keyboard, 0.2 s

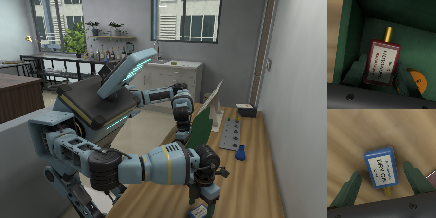R 141 583 551, -1 100 -1, 57 -1 -82, 74. L 137 578 913, 20 97 -12, -53 1 -85, 49. Base. Camera 614, 1 35 94, 100 -2 0

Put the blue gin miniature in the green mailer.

R> f8 L> f9 x6
